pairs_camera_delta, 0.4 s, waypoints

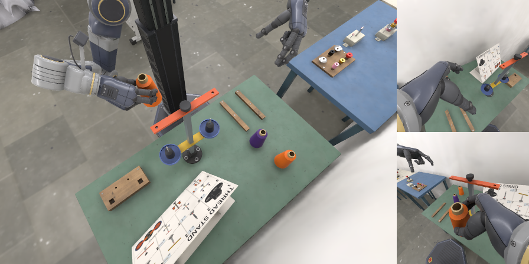R -162 -135 604, 45 -23 86, 78 56 -26, 47, tips 15 15 124, 24 77 125, 6 77 125, -10 43 56, -22 41 51. L 213 -253 583, -56 53 64, -38 -85 38, 96, tips 15 12 123, 23 -106 124, 6 -106 125, -10 -40 66, -21 -39 60. Base. Camera 900, -1 -40 -92

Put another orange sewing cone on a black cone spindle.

R: position x=-1 y=+2 z=+0 grip=-15 thumb thumb_x=+3 thumb_y=+40 thumb_z=-13 index index_x=-2 index_y=-20 index_z=-5 middle middle_x=+0 middle_y=-22 middle_z=-7 ring ring_x=+0 ring_y=-1 ring_z=+1 little little_x=+0 little_y=+0 little_z=+0 | L: position x=+0 y=+2 z=+0 rotation rx=+0.0 ry=-0.1 rz=+0.0 thumb thumb_x=+0 thumb_y=-1 thumb_z=+1 index index_x=+0 index_y=+0 index_z=+0 middle middle_x=+0 middle_y=+0 middle_z=+0 ring ring_x=+0 ring_y=+0 ring_z=+0 little little_x=+0 little_y=+0 little_z=+0 | base forward=+0 left=-85 turn_left=-0.1
